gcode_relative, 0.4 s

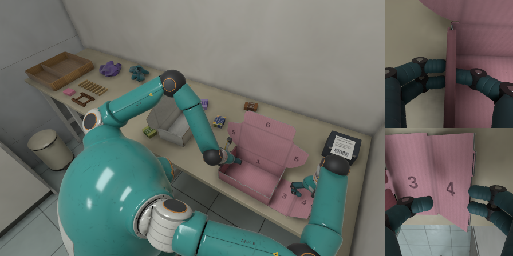R 523 -400 54, -3 7 -100, 28 -96 -8, 41, tips 0 -28 130, 12 31 132, -12 31 133. L 472 -67 39, 63 17 -76, 26 -97 0, 4, tips 0 12 128, 12 -10 129, -12 -10 129. Base. Camera 19 -471 855, 38 59 -71, 78 -61 -10

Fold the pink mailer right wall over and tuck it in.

T1 G91 G1 X-2.9 Y12.3 Z8.7 A-3.3 B-1.3 C-0.3 S30.8
T1 M100 (index) 0.0 -3.7 -1.7
T1 M100 (middle) 0.0 -3.0 -1.3
T2 G91 G1 X0.0 Y0.0 Z0.0 A0.0 B0.0 C0.0 S0.0
